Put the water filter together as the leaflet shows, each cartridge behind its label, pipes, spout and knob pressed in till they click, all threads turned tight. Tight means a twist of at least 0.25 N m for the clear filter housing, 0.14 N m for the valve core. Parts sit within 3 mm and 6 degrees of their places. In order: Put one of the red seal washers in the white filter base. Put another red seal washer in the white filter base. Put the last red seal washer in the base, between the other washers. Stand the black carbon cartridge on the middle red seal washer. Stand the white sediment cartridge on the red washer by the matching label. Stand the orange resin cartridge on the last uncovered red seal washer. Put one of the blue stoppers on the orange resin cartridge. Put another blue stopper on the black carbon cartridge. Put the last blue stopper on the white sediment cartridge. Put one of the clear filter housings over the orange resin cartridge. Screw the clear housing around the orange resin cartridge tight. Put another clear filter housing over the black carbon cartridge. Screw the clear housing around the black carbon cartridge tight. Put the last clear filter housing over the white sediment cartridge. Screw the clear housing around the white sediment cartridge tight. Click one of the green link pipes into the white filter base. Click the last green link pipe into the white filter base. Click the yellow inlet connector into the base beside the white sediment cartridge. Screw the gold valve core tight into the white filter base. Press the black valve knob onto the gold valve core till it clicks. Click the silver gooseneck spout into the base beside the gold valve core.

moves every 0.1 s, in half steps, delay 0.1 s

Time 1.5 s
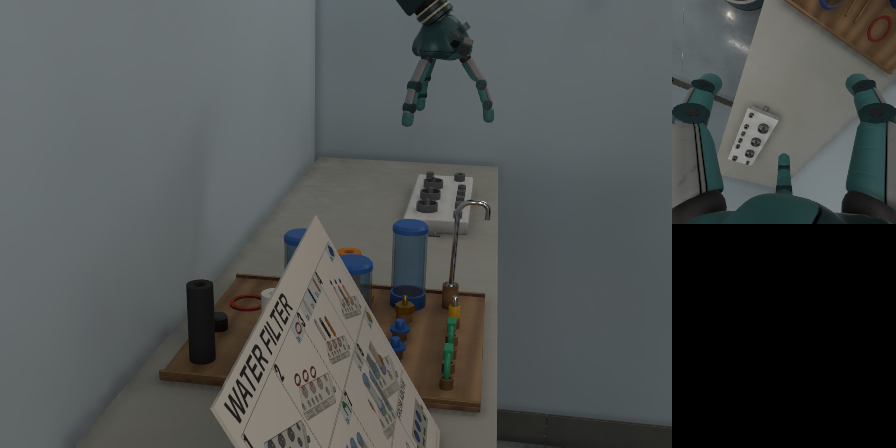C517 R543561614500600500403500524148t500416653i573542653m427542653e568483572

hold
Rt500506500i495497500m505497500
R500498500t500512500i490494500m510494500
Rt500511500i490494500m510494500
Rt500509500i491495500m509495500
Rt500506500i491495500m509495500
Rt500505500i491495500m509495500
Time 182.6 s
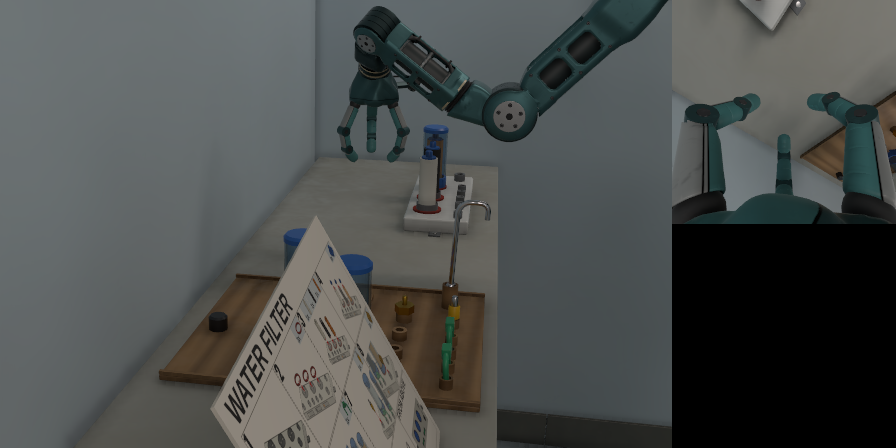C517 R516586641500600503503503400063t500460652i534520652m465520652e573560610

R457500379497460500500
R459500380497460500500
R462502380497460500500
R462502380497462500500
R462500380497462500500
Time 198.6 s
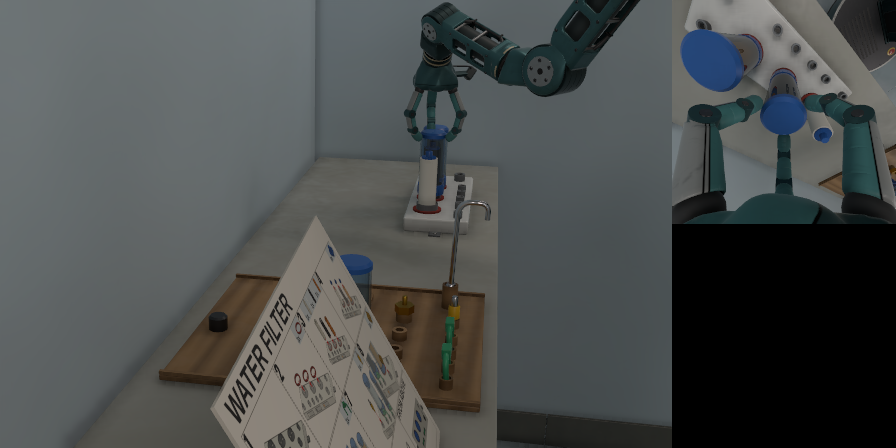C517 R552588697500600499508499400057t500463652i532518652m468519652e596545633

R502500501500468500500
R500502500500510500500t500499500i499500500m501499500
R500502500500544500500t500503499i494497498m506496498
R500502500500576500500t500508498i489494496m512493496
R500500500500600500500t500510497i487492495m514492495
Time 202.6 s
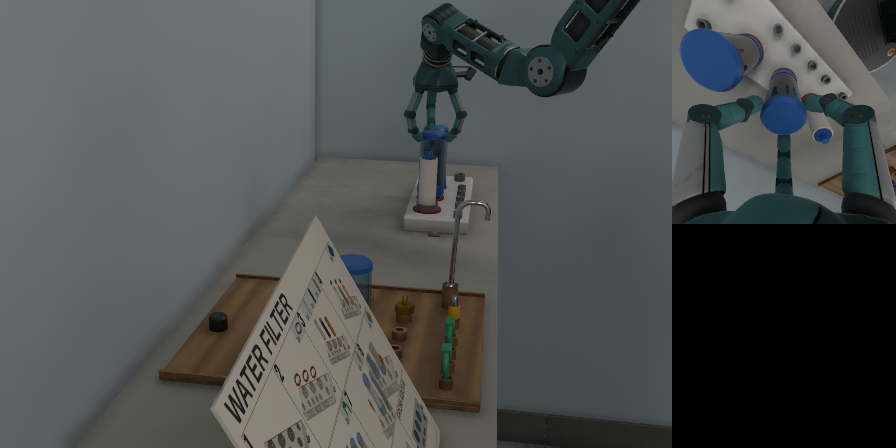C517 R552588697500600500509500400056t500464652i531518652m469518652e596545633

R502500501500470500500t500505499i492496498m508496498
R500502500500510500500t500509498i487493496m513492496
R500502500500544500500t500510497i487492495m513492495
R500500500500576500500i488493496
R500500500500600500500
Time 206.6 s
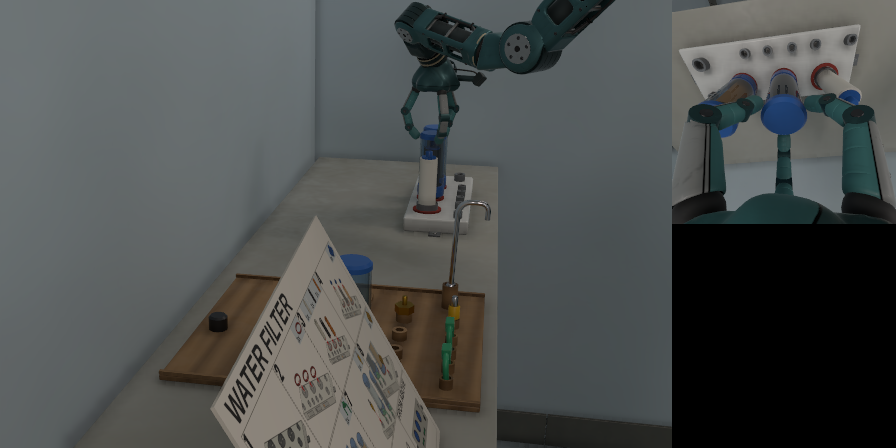C517 R552588697500600499433499426056t500463652i531518652m469518652e586536639

R501500498500388500500i501500500m499501500
R500500500502388501500
R502500501502396501500t500501501i499499501m502499501
R502500501502430501500t500503501i497498501m503498501
R502500501502470501500t500504500m503498500
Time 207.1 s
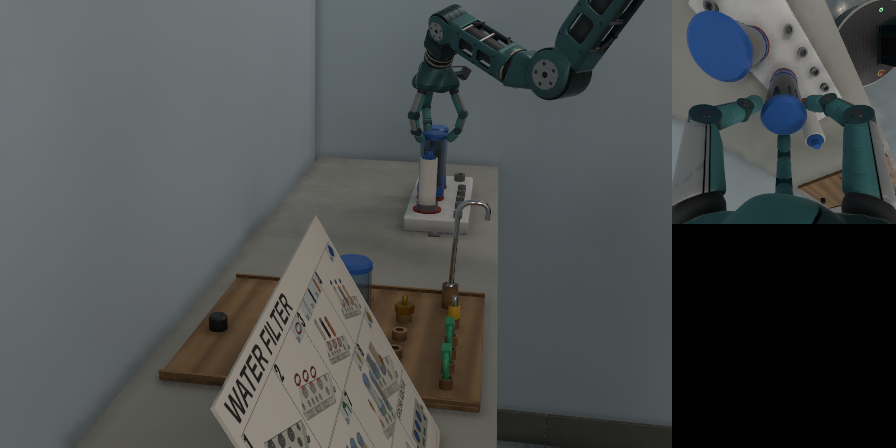C517 R552588697500600500524500403056t500464652i531518652m469518653e598546632

R500502500500510500500i496498499m504498499
R500502500498544499500t500506498i491495497m509495497
R500502500498576499500t500510497i486492495m515492495
R500500500500600500500t500510497m514492495
R498500499501610498500
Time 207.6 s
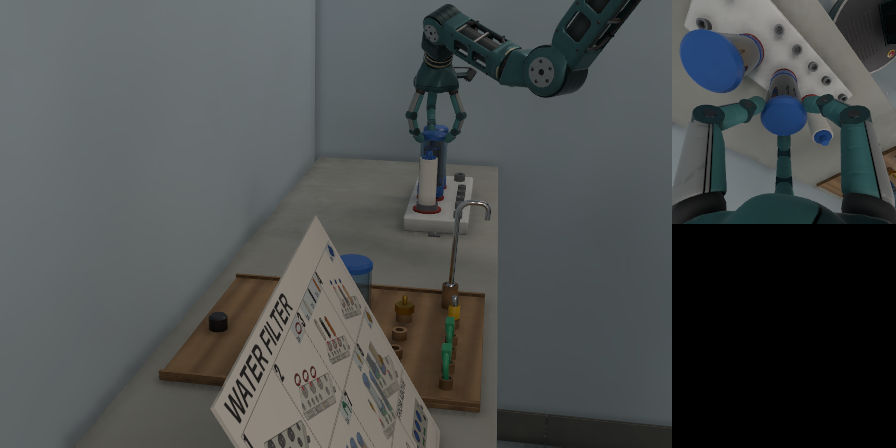C517 R552588697500600499491499400050t500466652i529517652m471517652e596545633

R498500499501612498500
R500500500500610500500
R500500500500604500500t500507498i491495497m510494497
R500498500500572500500t500502499i497498499m504498499
R500498500500532500500t500499500i501500500m499500500
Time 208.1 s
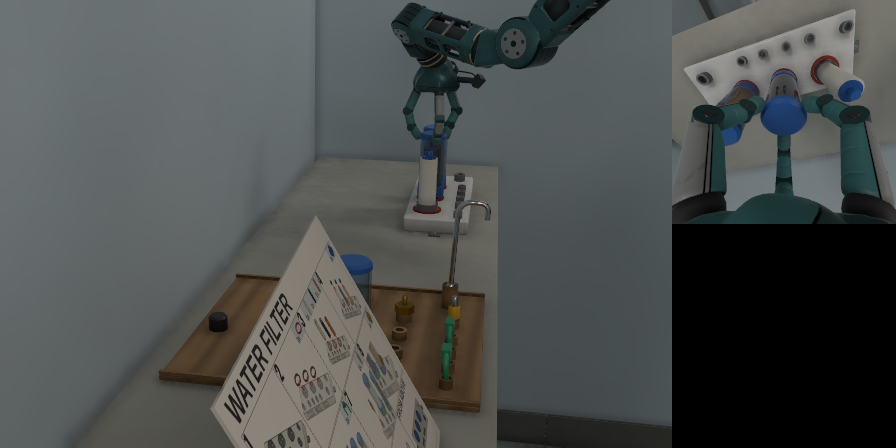C517 R552588697500600500413500452050t500466652i529517652m471517652e585534641

R500498500500490500500t500499500
R500498500500456500500t500498500i501501500m499501500
R500500500500424500500t500498500i502501500m498501500
R500500500500400500500t500498500
R500500500500390500500t500499500
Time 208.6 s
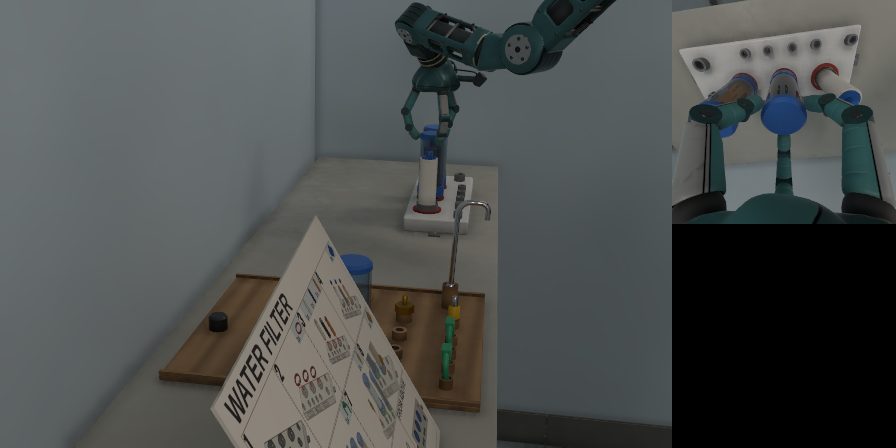C517 R552588697500600500433500426056t500463652i531518653m469518653e586536639

R503500500500388500500i502501500m499501500
R503500500500388500500
R502500501502396501500t500502500i497498500m503498500
R502500501502430501500t500504500i496497500m504498500
R500502500500470500500t500504500
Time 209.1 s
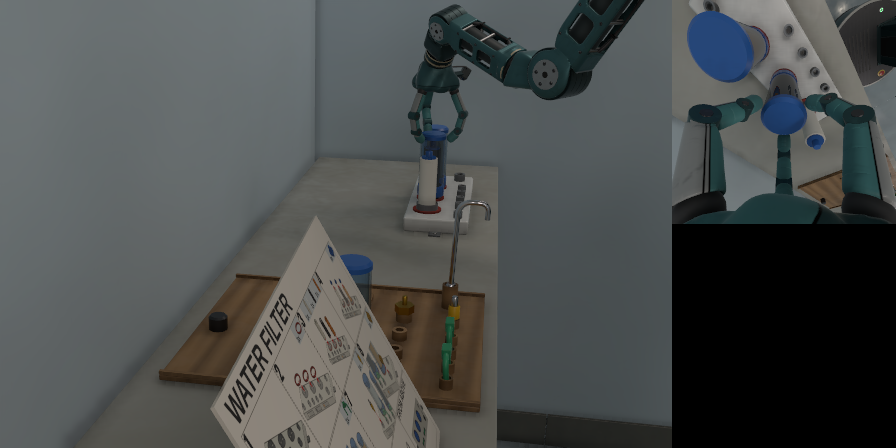C517 R552588697500600500524500403056t500463652i531518653m469518653e598546632

R500502500500510500500i497498499m504498499
R500502500500544500500t500505498i492495497m509495497
R500502500500576500500t500509497i487492495m514492495
R500500500498600499500t500509497
R500500500498610499500
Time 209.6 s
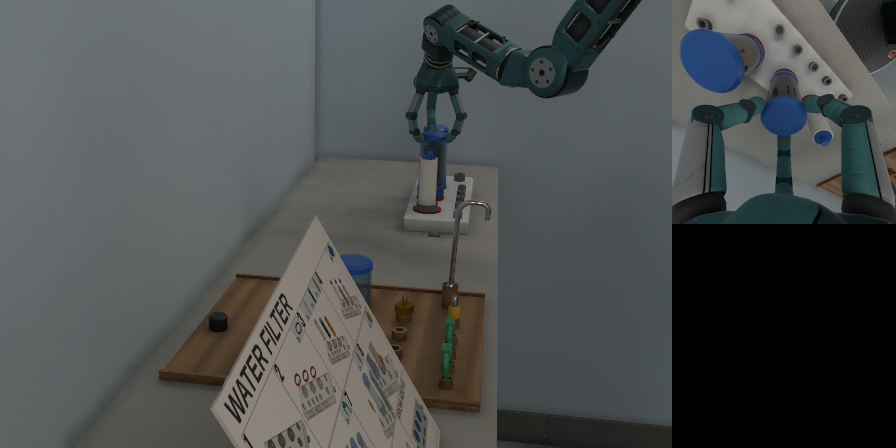C517 R552588697500600500491500400050t500467652i529517652m471517652e597545632

R500500500501612498500
R498500499501612498500
R500498500500604500500t500506498i491495497m510494497
R500498500500570500500t500502499i497498499m503498499
R500498500501530498500t500499500i501500500m499500500
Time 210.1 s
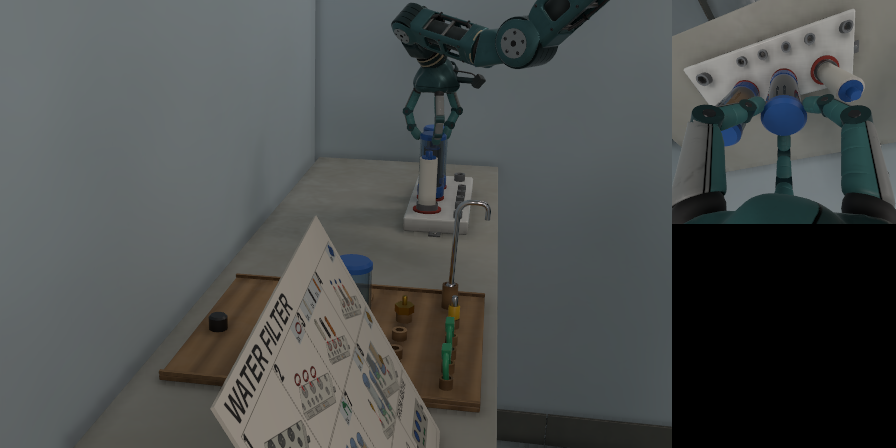C517 R552588697500600500413500451051t500467652i529517652m471517652e585534641

R500498500500490500500t500499500m499501500
R500498500500456500500t500498500i501501500m498501500
R500500500500424500500i501501500
R500502500500402500500
R500500500500390500500
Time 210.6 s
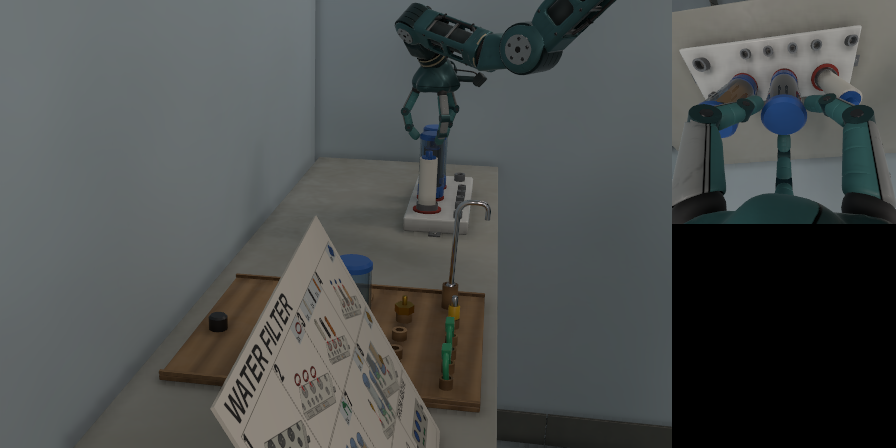C517 R552588697500600500433500426056t500464652i531518652m468518652e586536639

R501500498500388500500i501501500m499501500
R501500498500388500500
R502500501500396500500t500501501i498499500m502499500
R502500501502430501500t500500501
R502500501502470501500t500504499i493496498m507496498
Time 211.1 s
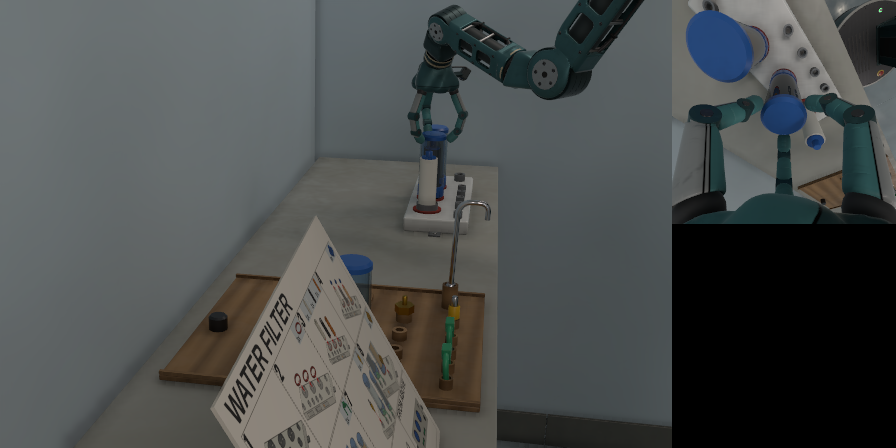C517 R552588697500600500524500403056t500464652i531518652m468518652e598546632

R500502500500510500500t500502500i499499500m501499500
R500502500500544500500i498499500m502499500
R500500500500576500500t500506499i493496498m508496498
R500502500498600499500t500510497i487493496m513492496
R500502500498610499500t500511497i487493496m514492495
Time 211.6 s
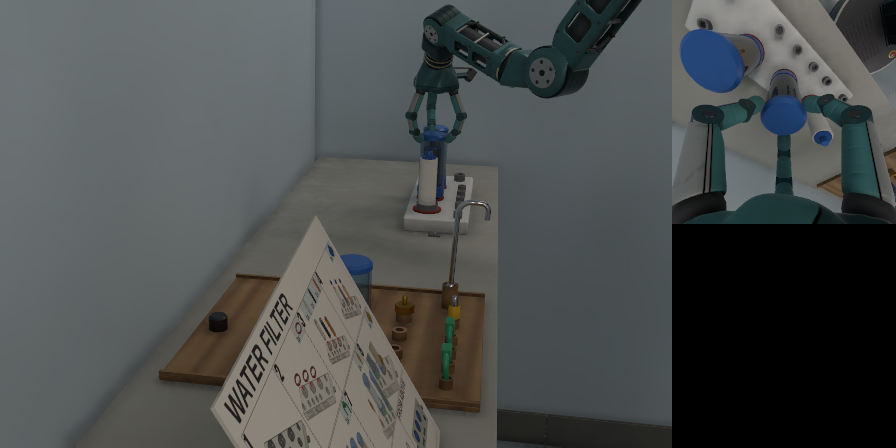C517 R552588697500600500491500400051t500466652i529517652m470517652e597545632

R500500500500612500500
R500500500501612498500
R500500500501604498500
R500498500500564500500
R502498501500524500500
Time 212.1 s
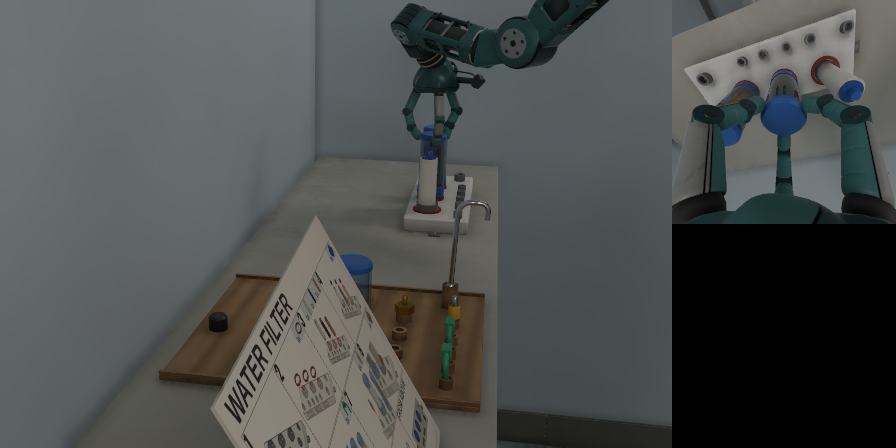C517 R552589697500600500413500451050t500466652i529516652m471517652e585534641

hold
hold
R500500500500506500500t500507498i490495497m510494497
Rt500502499i497498499m503498499
R500498500500486500500t500499500i501500500m499500500
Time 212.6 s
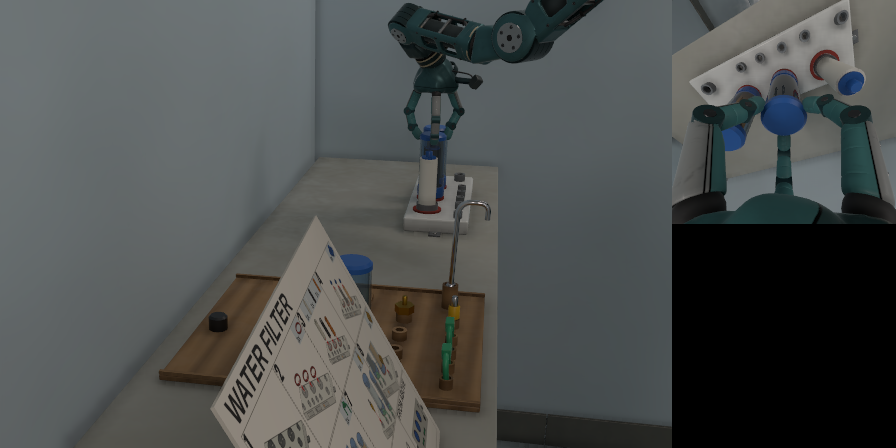C517 R552589697501600500410501457051t500466652i529517652m471517652e583532643

R500500500500456500500t500499500i501501500m499501500
R500500500499424502500t500498500i501501500m498501500
R500500500499400502500t500498500i502501500m498501500
R501500498500390500500
R501500498502390501500
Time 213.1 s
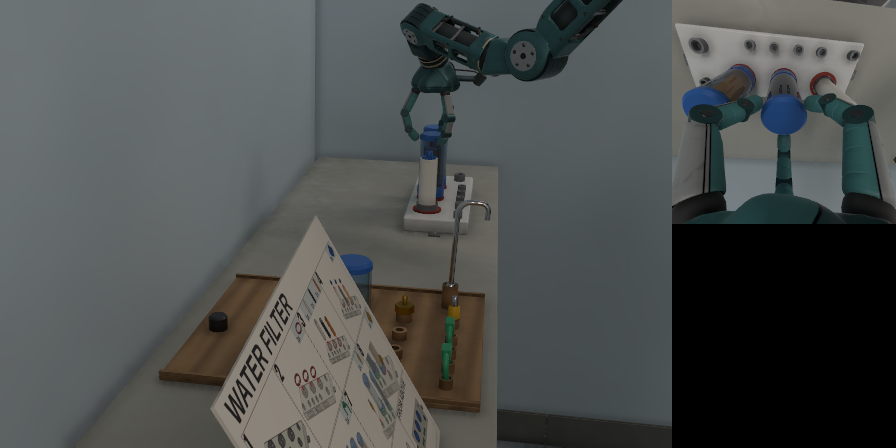C517 R552589697500600499450499413057t500463652i532518652m468518652e589539637

R503500500502390501500
R502500501500394500500t500502500i498499500m502499500
R502500501501428498500t500501500
R502500501502470501500t500505499i494496499m506496499
R500502500500512500500t500503500i497498500m503499500
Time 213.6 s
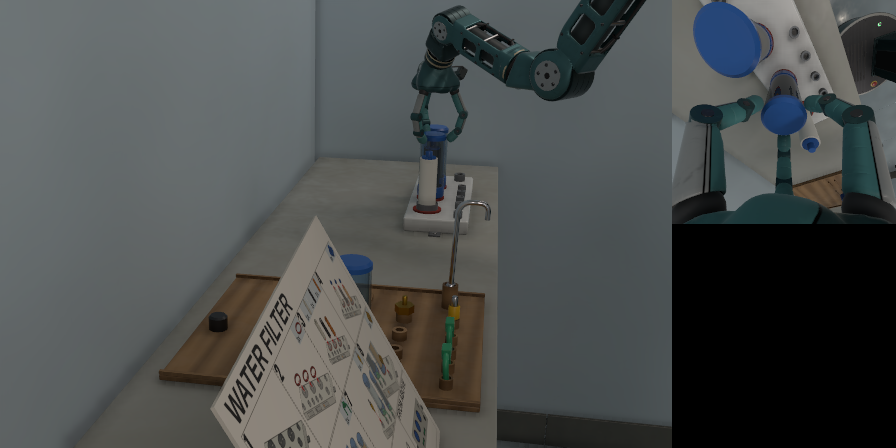C517 R552588697501600500530500405055t500464652i531518652m469518652e599547632

R500502500500544500500i497498499m504498499
R498502499500576500500t500506498i492495497m509495497
R500502500500600500500t500510497i486492495m514492495
R500500500500610500500i487493496
R500500500500612500500
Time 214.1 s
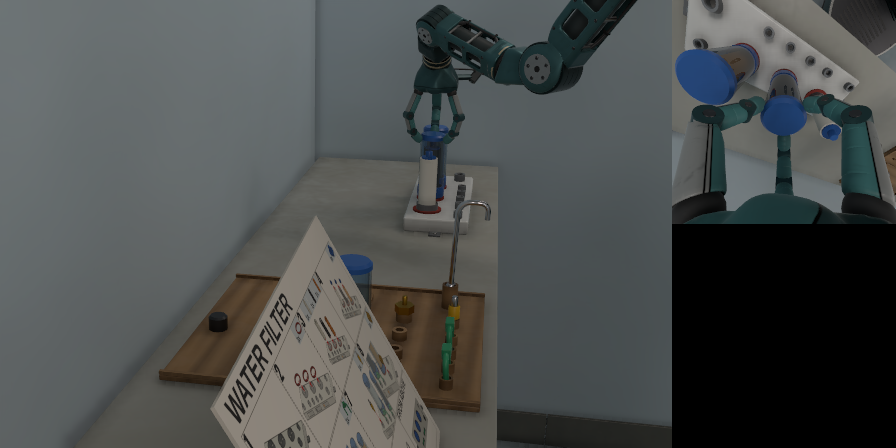C517 R552589697500600500471500404050t500466652i529517651m471517652e594544633

R499500502498612499500
R500500500498604499500t500507498i491495497m510494497
R500498500501570498500t500502499i497498499m503498499
R500498500501532498500t500499500i501500500m499500500
R500498500500490500500t500499500m499501500
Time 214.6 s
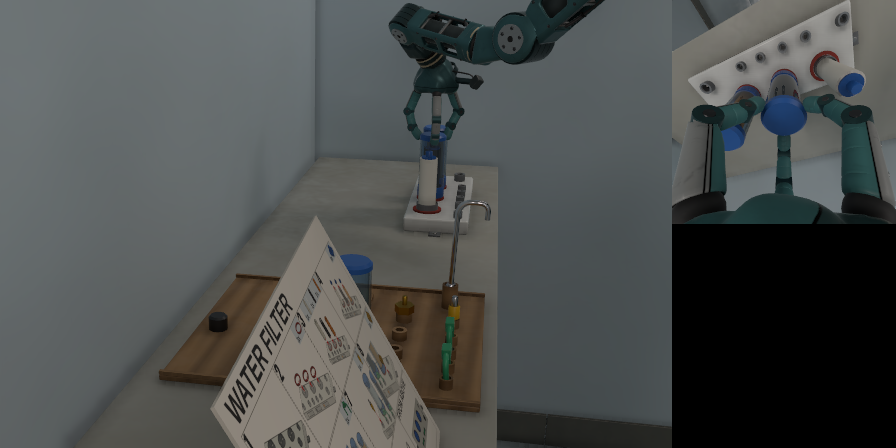C517 R552589697501600500410501457052t500466652i530517652m470517652e584532642

R500500500499456502500t500498500i501501500m498501500
R500500500499424502500
R500500500500400500500
R500500500500390500500
R501500498502390501500i501500500
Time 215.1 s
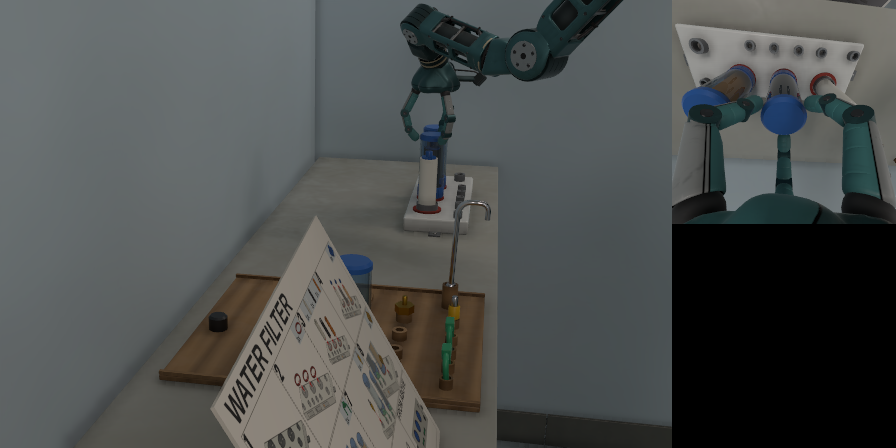C517 R552589697500600499450499413056t500463652i531518652m468518652e589539637

R503500500502388501500t500499500
R502500501502394501500t500501501i499499501m502499501
R502500501502430501500t500501500i499499500m501499500
R502502501500470500500t500505499i494496499m506496499
R500502500500510500500t500510497i488493496m512493496
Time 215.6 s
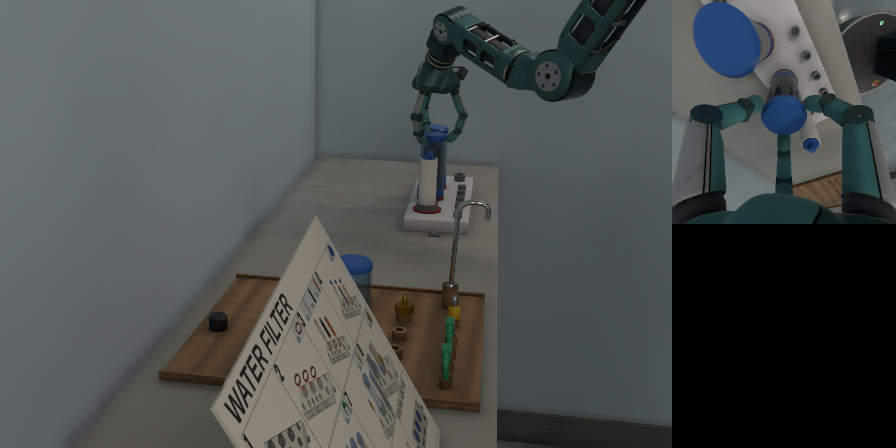C517 R552589697500600500530500404055t500464652i531518652m469518652e599547632

R500500500500544500500t500511497i486492495m514492495
R498500499500576500500m514492495
R498500499498600499500i488493496
R498500499498610499500
R500500500501612498500
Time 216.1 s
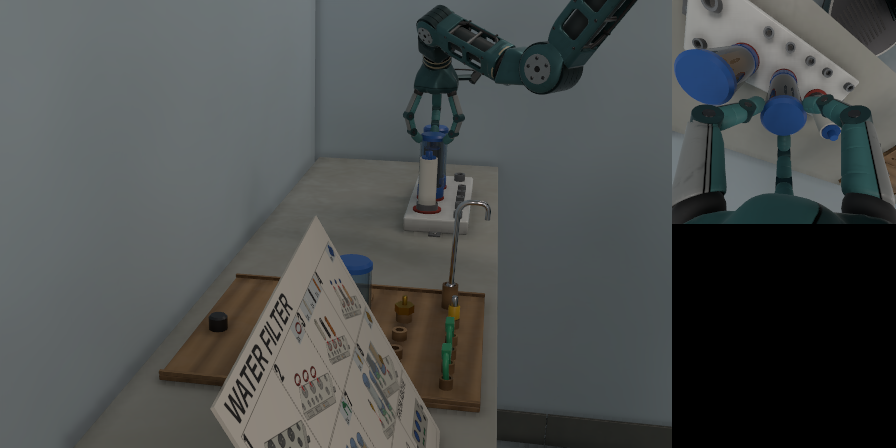C517 R552589697500600499471499404050t500466652i528516652m471517652e594544633

R500500500501612498500
R500498500498606499500t500507498i491495497m510494497
R500498500498572499500t500502499i497498499m503498499
R500498500500530500500t500499500i501500500m499500500
R500498500500488500500t500499500i501501500
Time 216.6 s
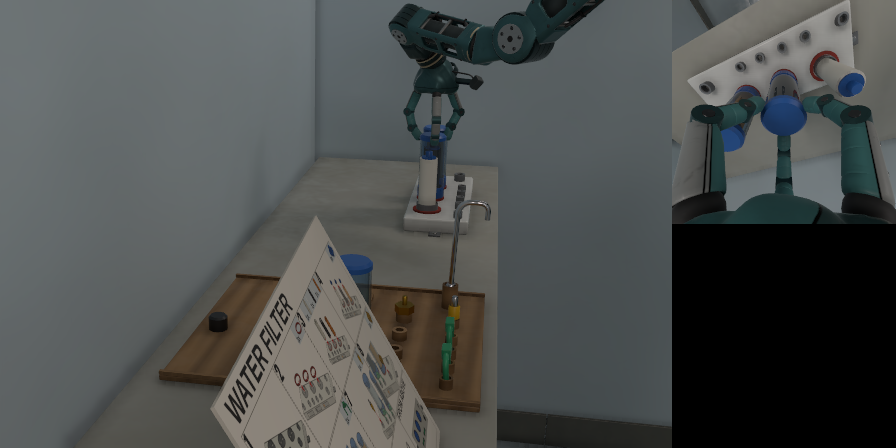C517 R552589697500600500410500457052t500465652i529517652m470517652e584532643

R500498500500458500500t500498500i501501500m499501500
R500500500500424500500m499501500
R500502500500400500500
R500502500500390500500
R503500500500390500500i501501500
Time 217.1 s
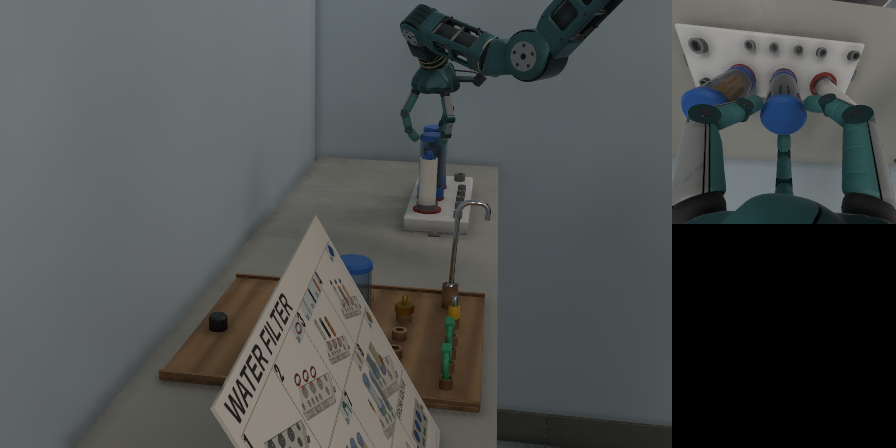C517 R552589697500600499450500413056t500463652i531518652m469518652e589539637

R503500500500390500500
R502500501502396501500t500501501i499499501m502499501
R502500501502428501500t500503501i497498501m503498501
R502500501502470501500t500504500m503498500
R500500500500510500500t500502500i497498499m503498499
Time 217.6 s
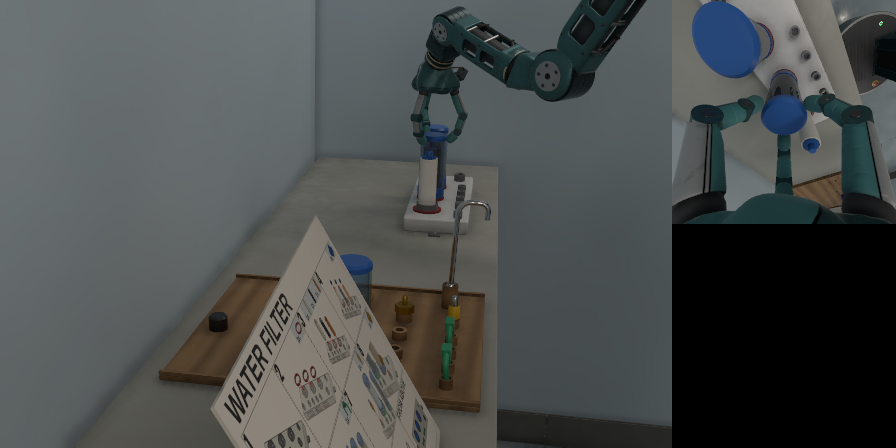C517 R552589697500600500530500405054t500465653i530518653m469518653e599547632

R500502500500544500500t500505498i492496497m509495497
R500502500498576499500t500509497i487493495m514492495
R500500500498600499500t500509497i487492495m514492495
R498500499500610500500
R500500500501612498500
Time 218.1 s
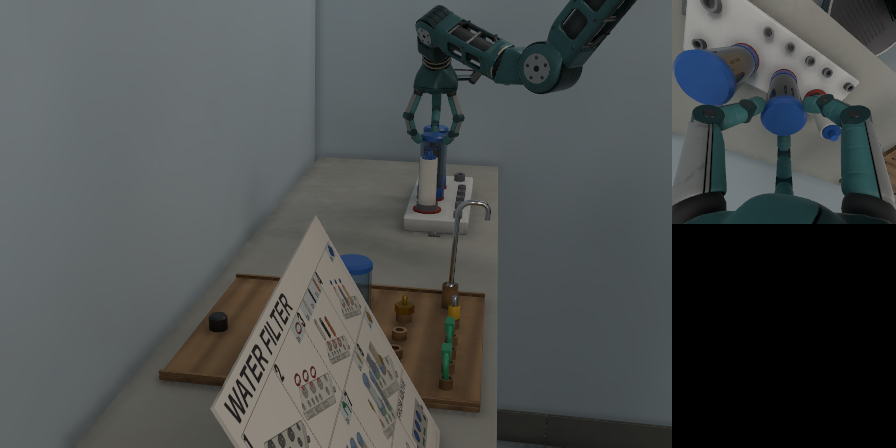C517 R552589697500600499471499404050t500467652i529517652m471517652e594544634

R500498500501610498500
R500498500500604500500t500506498i491495497m510494497
R500498500500572500500t500502499i497498499m504498499
R500498500500530500500t500499500i501500500m499500500
R500498500500488500500t500499500m499501500
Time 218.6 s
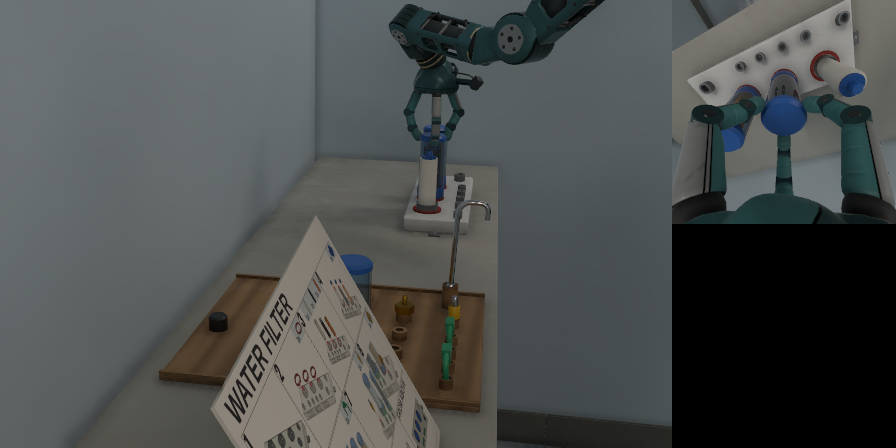C517 R552589697500600500410500457052t500466652i530517652m470517652e584532642

R500498500500456500500t500498500i501501500m498501500
R500500500500424500500t500498500i501501500
R500500500500402500500t500498500
R500500500500392500500t500499500
R501500498500388500500i501501500m499501500
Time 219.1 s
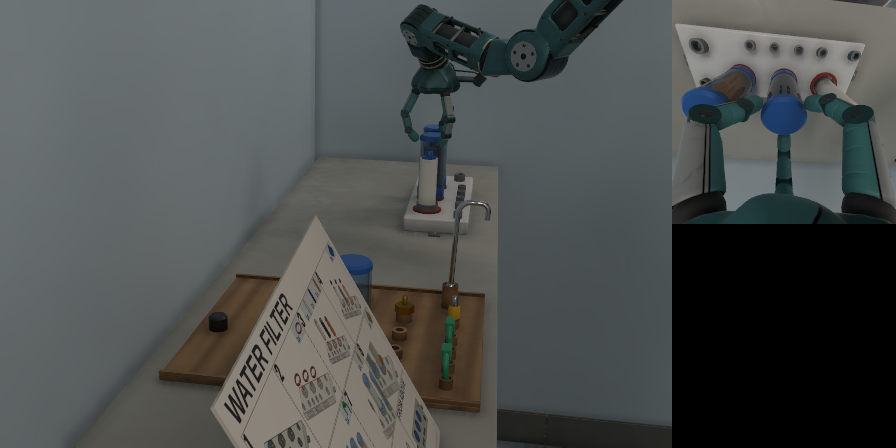C517 R552589697500600500450500414057t500463652i531518652m468518652e589539637

R503500500500388500500
R502500501502396501500t500502501i498499500m503498500
R502500501502430501500t500504501i496498500m504498500
R500502500500470500500
R500502500500510500500t500503499i496498499m504497499
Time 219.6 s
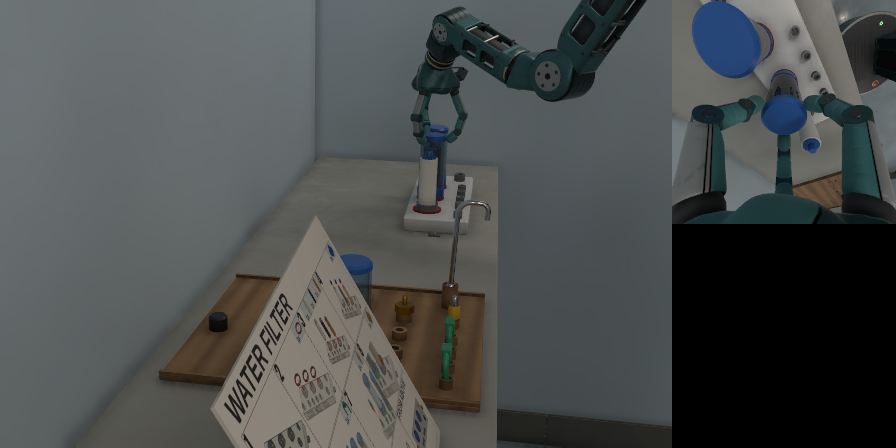C517 R552589697500600500530500405053t500465653i530517652m470518653e599547632

R500502500500544500500t500507498i491495497m510494497
R501502498500576500500t500510496i486492495m514492495
R500502500500600500500
R500500500498610499500
R500500500498612499500
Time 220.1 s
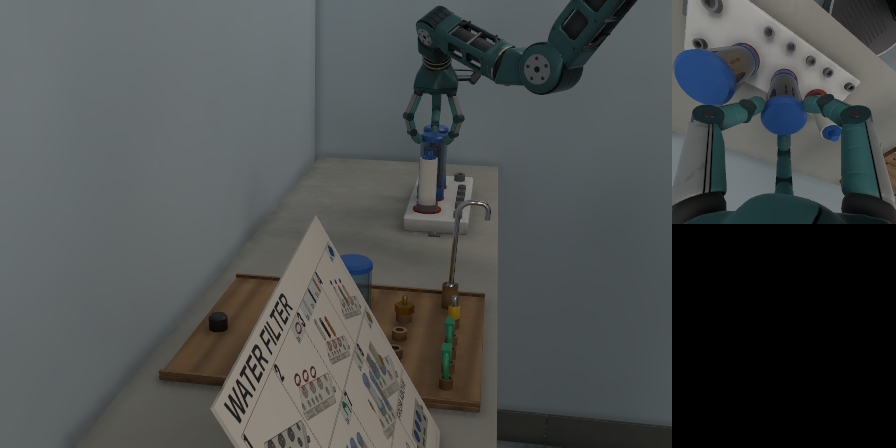C517 R552589697500600500471500404050t500466652i529517652m471517652e594544633

R500500500501612498500i488493496
R500498500501604498500
R500498500501566498500
hold
hold
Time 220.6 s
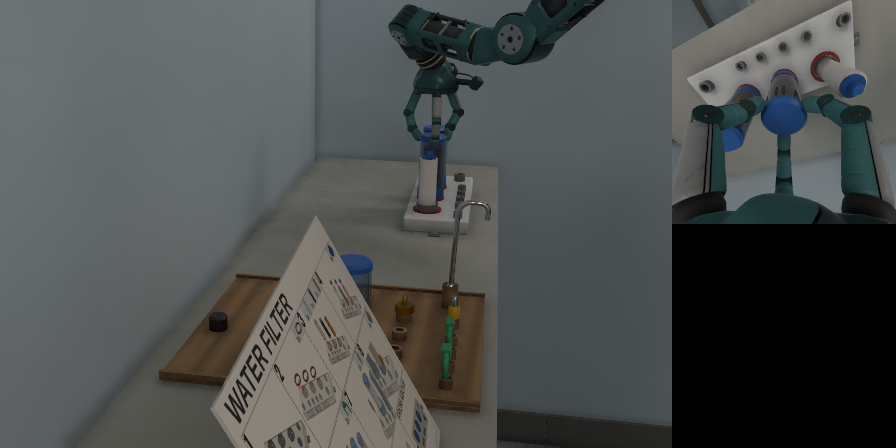C517 R552589697501600500411501455050t500466652i529517652m471517652e584532642

hold
R500498500500506500500t500505499i494496498m506496498
Rt500499500i499500500m501500500
R500498500500486500500i501500500m499500500
R500500500500456500500t500499500i501501500m499501500
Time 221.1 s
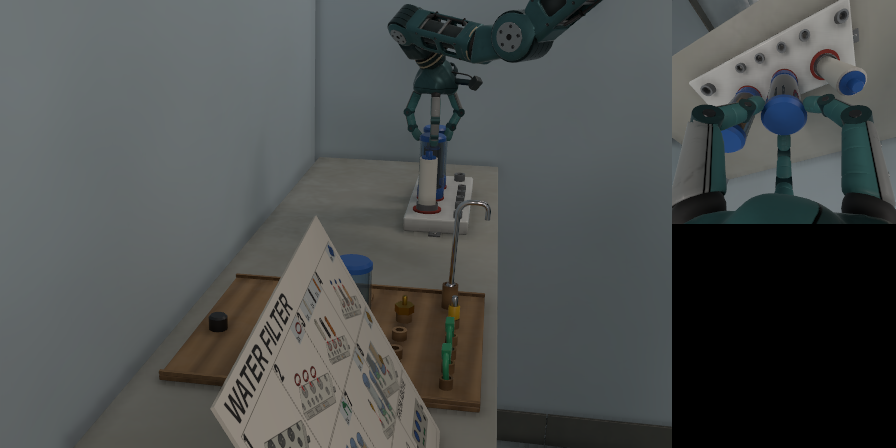C517 R552589697501600500410501456053t500465652i530517652m470517652e583531643

R501500498499424502500t500498500i501501500m498501500
R501500498499402502500
R501500498500392500500
R501500498500388500500i501501500m498501500
R502500501502388501500
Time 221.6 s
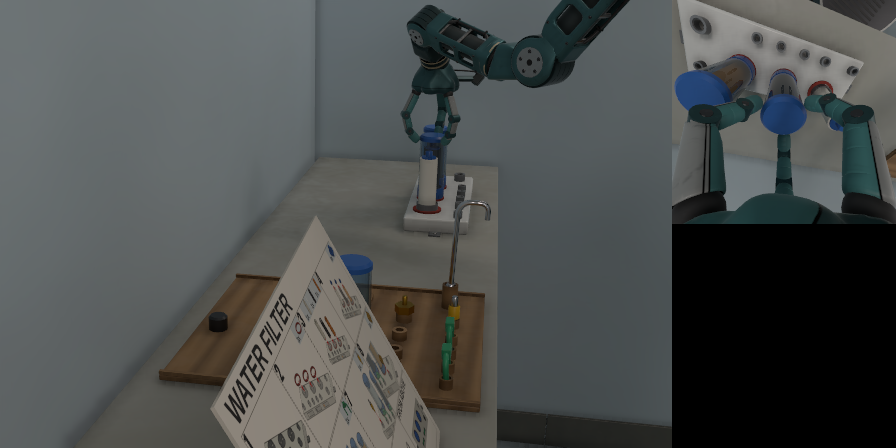C517 R552589697500600499468499405056t500463652i531518652m469518652e591541635

R502500501502396501500t500502500i498499500m502499500
R502502501503430500500t500504500i496498500m504498500
R502502501500470500500t500500501i499500500m501500500
R500502500500510500500t500503500i495497499m505497499
R500500500500544500500t500509497i489493496m512493496
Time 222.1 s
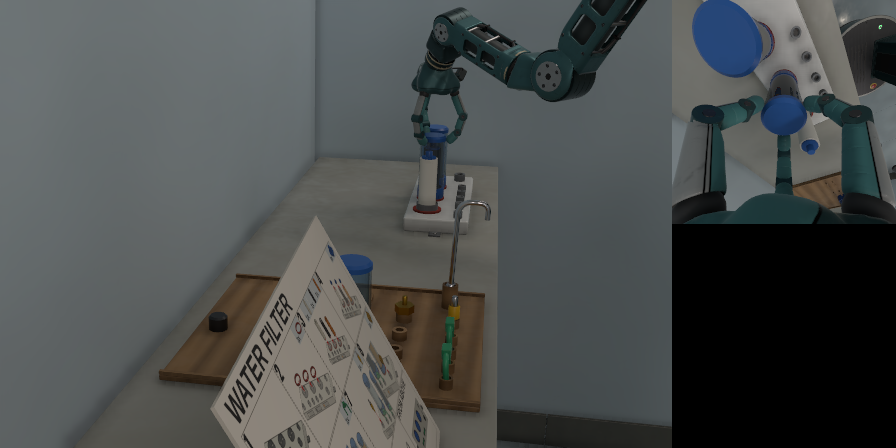C517 R552589697500600500529500404054t500464653i530518652m469518653e599547632

R498500499500576500500t500514495i482490493m519489493
R500500500500598500500
R498500499500610500500
R498498499500612500500
R498498499501612498500
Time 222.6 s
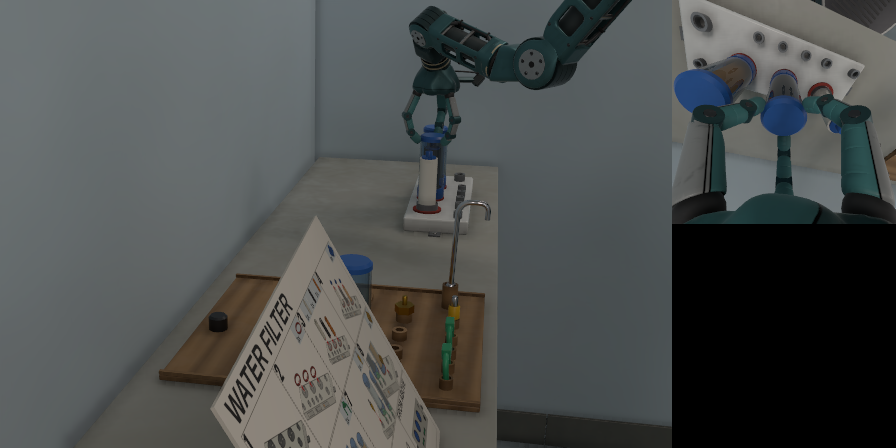C517 R552590697500600500452500412050t500467652i529516652m471517652e592542635

R500498500500606497500t500509497i488493495m513493495
R500498500498572499500t500503499i496498499m504497499
R500498500500530500500t500499500i501500500m499500500
R500498500500490500500t500499500i501500500m499501500
R500498500500458500500t500498500i501500500m498501500
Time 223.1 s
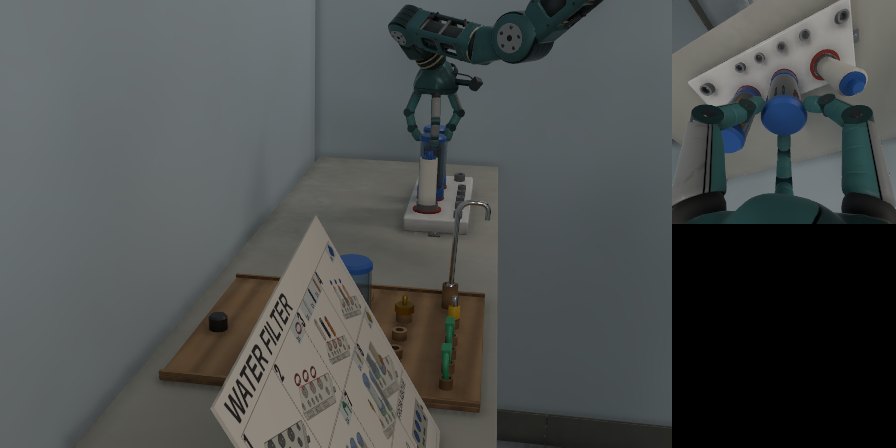C517 R552589697500600500410500456053t500465652i530518652m470517652e583532643

R500498500500426500500t500498500i501501500m498501500
R501500498500402500500
R501502498500390500500
R503500500500388500500
R502500501500390500500
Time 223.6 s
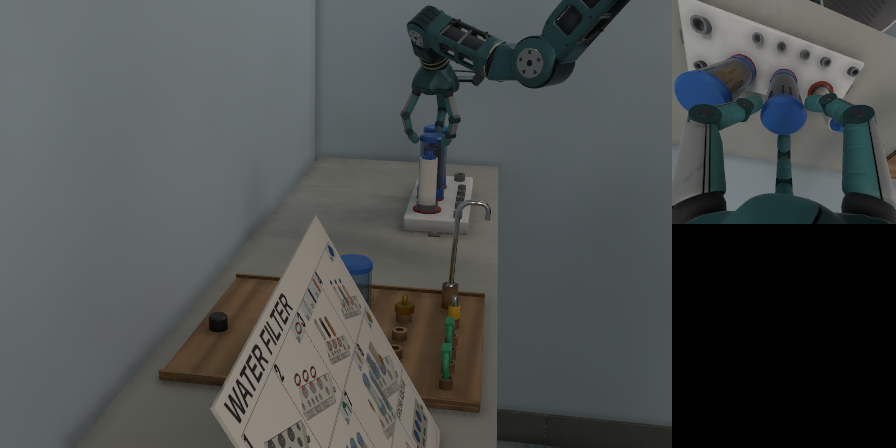C517 R552589697500600499469500405057t500463652i532518652m468519652e591541635

R500500500502396501500t500502500i498499500m502499500
R502500501502428501500t500504500i497498500m504498500
R502500501500470500500t500499500i500500501m501500500
R500500500500512500500t500503500i495497499m506497499
R500500500500544500500t500509498i488493496m513493496
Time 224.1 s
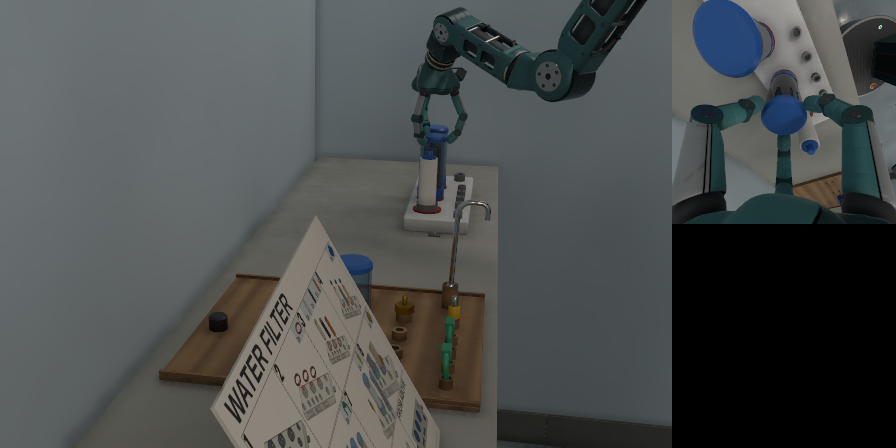C517 R552589697500600500529500404054t500464652i531518652m469518652e599547632

R498500499500576500500t500514496i482490493m518489493
R500500500500598500500
R500500500500610500500
R500500500500614500500m515491494
R499500502498616499500
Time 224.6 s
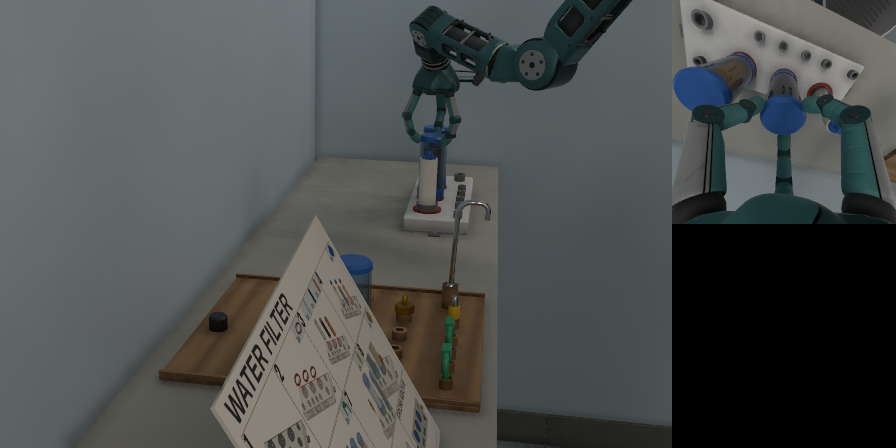C517 R552589697499600500454500411050t500466652i528516652m472516652e592542634

R502500501500610497500t500514495i485491494
R503498503501572498500
hold
R502498501500508500500
R502498501
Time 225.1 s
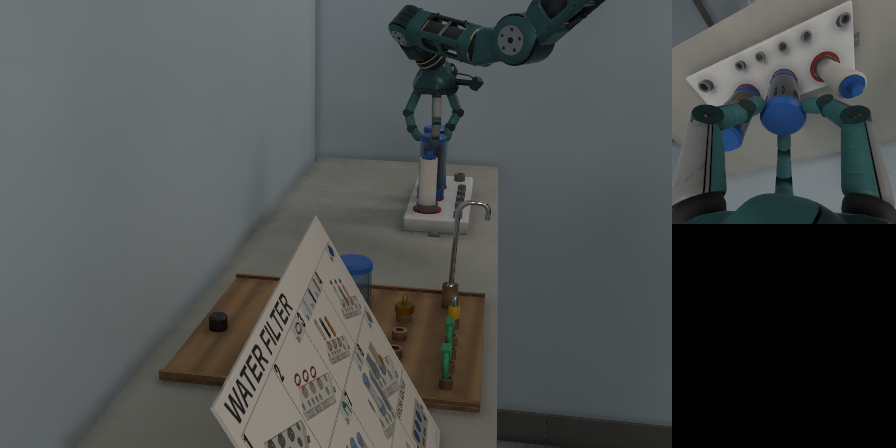C517 R552589697500600500412500453050t500466652i528516651m471517652e584532642

hold
Rt500510497i489493496m512492496
Rt500503499i496498499m504497499
Rt500499500i501500500m499500500
Rt500498500
Rt500497500i501500500m499501500
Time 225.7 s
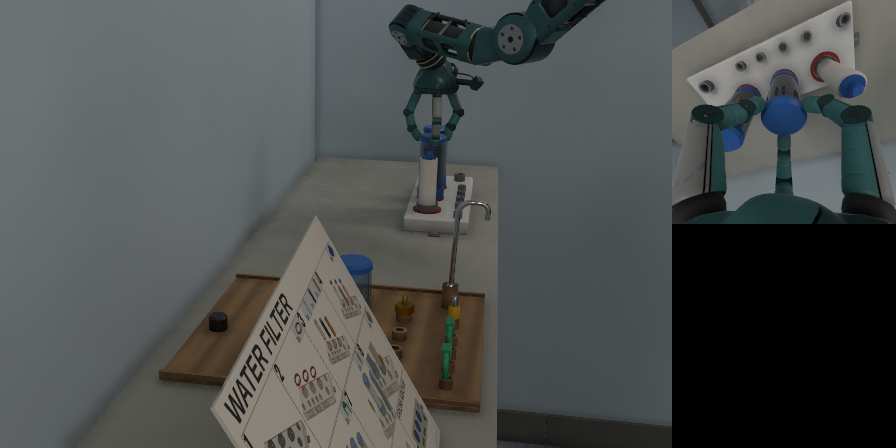C517 R552589697500600500411500454052t500466652i529517652m470518652e584532642

Rt500497500i501501500m499501500
hold
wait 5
R498502499i501501500m499501500
Rt500499500i502501500
hold
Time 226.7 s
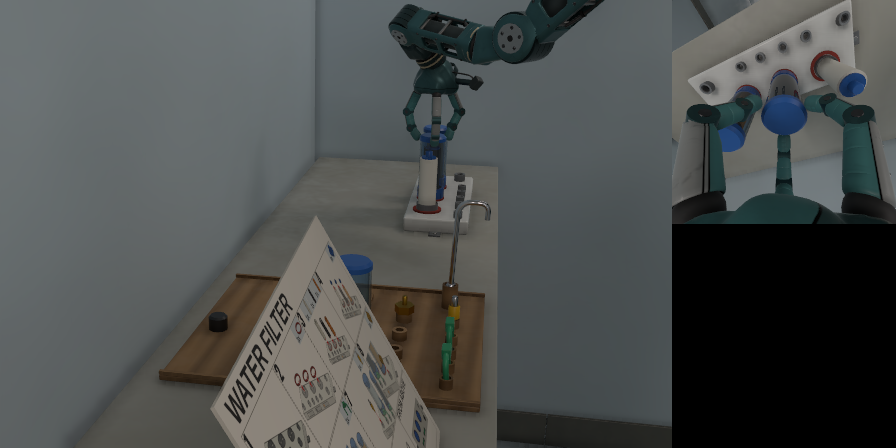C517 R552589697500600500411500455057t500462652i531518652m468519652e583532643

Ri502501500m499501500
hold
R500498500
R500488500t500499500
R498474499500498500500
R493464486500488500500
